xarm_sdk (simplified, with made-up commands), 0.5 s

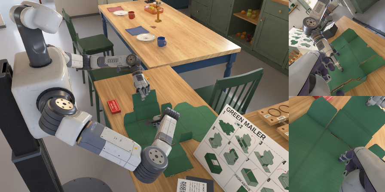R 509 -58 794, 1 0 -100, 7 100 0, 67, tips 17 -9 123, 15 102 125, 6 43 74, -10 40 66, -21 39 60. L 481 125 897, 0 -23 -97, 2 97 -23, 29, tips 16 -16 107, 16 -77 107, 6 -44 74, -10 -40 66, -22 -39 60. Base. Camera 123 -854 1700, 29 74 -60, 93 -38 -2
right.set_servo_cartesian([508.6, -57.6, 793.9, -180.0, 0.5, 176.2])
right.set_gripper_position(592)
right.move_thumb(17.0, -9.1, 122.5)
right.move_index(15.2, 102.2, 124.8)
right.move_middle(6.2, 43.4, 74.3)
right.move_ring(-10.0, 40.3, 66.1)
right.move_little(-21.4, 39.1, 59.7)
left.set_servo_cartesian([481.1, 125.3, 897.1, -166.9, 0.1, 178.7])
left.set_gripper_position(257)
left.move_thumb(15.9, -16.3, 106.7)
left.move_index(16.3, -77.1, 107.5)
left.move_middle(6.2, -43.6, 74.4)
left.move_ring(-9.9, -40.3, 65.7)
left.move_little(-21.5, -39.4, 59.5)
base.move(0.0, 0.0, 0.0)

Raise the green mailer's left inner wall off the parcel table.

right.set_servo_cartesian([507.1, -61.8, 781.4, -178.0, 0.1, 176.1])
right.set_gripper_position(463)
right.move_thumb(18.5, -8.2, 122.7)
right.move_index(15.4, 91.6, 126.6)
right.move_middle(6.2, 43.5, 74.8)
right.move_ring(-10.1, 40.6, 66.6)
right.move_little(-21.0, 39.2, 60.4)
left.set_servo_cartesian([495.3, 87.8, 913.3, -166.1, 0.1, 178.7])
left.set_gripper_position(252)
left.move_thumb(16.2, -17.1, 106.1)
left.move_middle(6.2, -43.6, 74.7)
left.move_ring(-10.0, -40.3, 65.7)
left.move_little(-21.3, -39.4, 59.6)
base.move(0.0, -0.2, 0.0)
